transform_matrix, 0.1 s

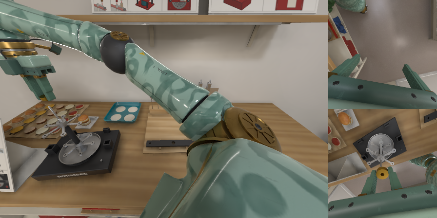R 589 -140 1245, -5 12 -99, -93 -37 0, 29. L 450 601 1245, 0 0 -100, -1 100 0, 110. Base. Head -59 38. Camera 96 -73 1431, 40 -68 -61, -86 -51 0
right matrix: 0.370 -0.928 -0.045 0.589 -0.920 -0.373 0.119 -0.140 -0.127 -0.003 -0.992 1.245; gripper: 0.029
left matrix: -1.000 -0.008 -0.001 0.450 -0.008 1.000 0.004 0.601 0.001 0.004 -1.000 1.245; gripper: 0.110
base: 0.000 0.000 0.000
head: -1.033 0.660

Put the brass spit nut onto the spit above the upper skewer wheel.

right matrix: 0.370 -0.928 -0.043 0.588 -0.920 -0.372 0.122 -0.130 -0.130 -0.006 -0.992 1.244; gripper: 0.000
head: -1.031 0.660
